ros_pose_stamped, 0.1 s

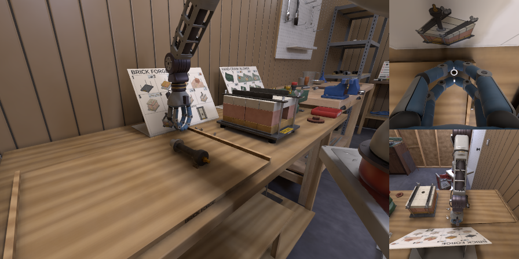R 788 -378 853, -1 -1 -100, -50 -86 1, 0, tips 18 -7 146, 18 6 146, -18 7 146, -18 -7 146. Base. Camera 501 288 1096, 30 -89 -34, -95 -32 -1
pose: {position: {x: 0.7875, y: -0.3777, z: 0.8534}, orientation: {x: 0.966, y: -0.260, z: -0.002, w: 0.006}}
gripper: {position: 0.0000}
thumb: {thumb_x: 0.0182, thumb_y: -0.0070, thumb_z: 0.1462}
index: {index_x: 0.0184, index_y: 0.0064, index_z: 0.1463}
middle: {middle_x: -0.0184, middle_y: 0.0068, middle_z: 0.1457}
ring: {ring_x: -0.0184, ring_y: -0.0066, ring_z: 0.1456}
base: {forward: 0.0000, left: 0.0000, turn_left: 0.000}

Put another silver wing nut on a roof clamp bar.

pose: {position: {x: 0.7871, y: -0.3790, z: 0.8564}, orientation: {x: 0.966, y: -0.260, z: -0.002, w: 0.006}}
thumb: {thumb_x: 0.0182, thumb_y: 0.0189, thumb_z: 0.1296}
index: {index_x: 0.0184, index_y: -0.0311, index_z: 0.1196}
middle: {middle_x: -0.0184, middle_y: -0.0284, middle_z: 0.1205}
ring: {ring_x: -0.0184, ring_y: 0.0274, ring_z: 0.1216}
